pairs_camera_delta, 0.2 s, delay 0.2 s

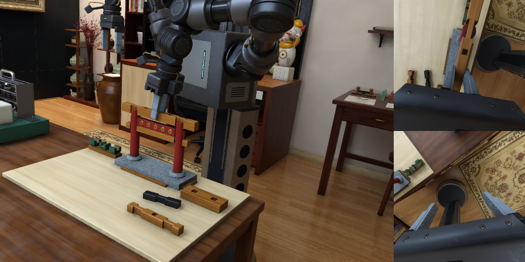R -330 -321 1308, -9 95 29, -60 -29 75, 110. L -111 -49 976, -25 88 39, 56 -20 81, 19. Camera 1209, 9 -95 -30

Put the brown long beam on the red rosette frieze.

R: position x=+0 y=+0 z=+0 | L: position x=-1 y=+8 z=+2 rotation rx=+0.0 ry=+0.0 rz=+0.1 grip=-19
